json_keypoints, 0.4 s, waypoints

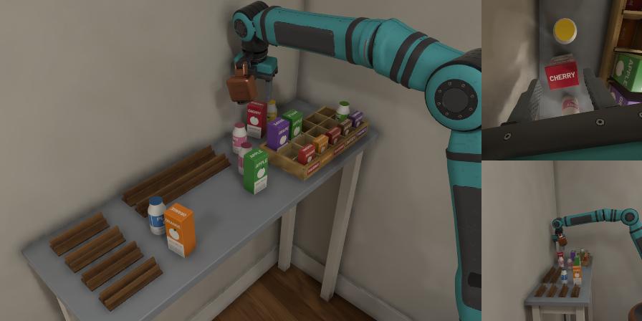R 836 121 135, 10 -14 -98, -82 -57 0, 58. Camera -95 701 685, 71 -40 -58, -49 -87 0
{"arm": {"points": [824.7, 138.6, 253.4, 868.4, 143.5, 135.1, 804.0, 99.1, 135.3]}}

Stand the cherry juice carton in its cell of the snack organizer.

{"arm": {"points": [825.4, 136.0, 223.2, 869.0, 140.5, 104.8, 804.2, 96.7, 105.1]}}
